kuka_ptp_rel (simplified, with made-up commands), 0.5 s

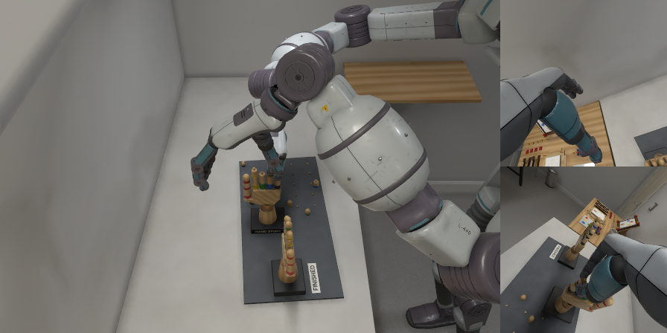R joints 75 44 -69 94 94 -64 -40, 683 -111 240, 1 0 -100, 16 99 0, 2, tips 22 42 153, 24 73 154, 9 56 78. L joints 87 33 -42 90 49 -101 35, 804 205 569, 0 0 -100, -100 0 0, 119, tips 22 14 152, 30 -130 154, 6 -130 154. Torso joints 554. Base. Camera 841 861 1215, -6 -72 -69, -99 14 -5

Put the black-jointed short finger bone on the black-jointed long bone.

R: PTP_REL {A1 0.07, A2 0.20, A3 0.13, A4 0.29, A5 0.06, A6 -0.15, A7 0.14}
R: GRIP(0.0)
L: PTP_REL {A1 -0.01, A2 0.01, A3 0.01, A4 0.05, A5 0.01, A6 -0.02, A7 0.02}
